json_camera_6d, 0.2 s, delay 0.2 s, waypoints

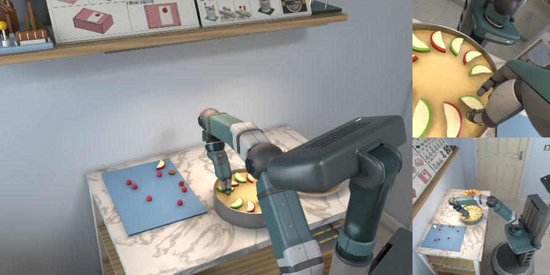R 68 168 1379, 12 77 63, 13 61 -78, 17, tips 15 24 124, 15 70 125, 6 43 74. Base. Camera 894, 1 -87 -50
{"arm": {"position": [0.068, 0.168, 1.379], "rotation": [0.984, -0.178, 0.030, 0.134, 0.614, -0.778], "gripper": 0.017, "thumb": [0.015, 0.024, 0.124], "index": [0.015, 0.070, 0.125], "middle": [0.006, 0.043, 0.074]}, "base": [0.000, 0.000, 0.000]}

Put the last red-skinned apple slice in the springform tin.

{"arm": {"position": [0.043, 0.127, 1.380], "rotation": [0.978, -0.114, -0.175, -0.036, 0.733, -0.679], "gripper": 0.020, "thumb": [0.016, 0.022, 0.124], "index": [0.015, 0.072, 0.125], "middle": [0.006, 0.043, 0.074]}, "base": [0.000, 0.000, 0.000]}
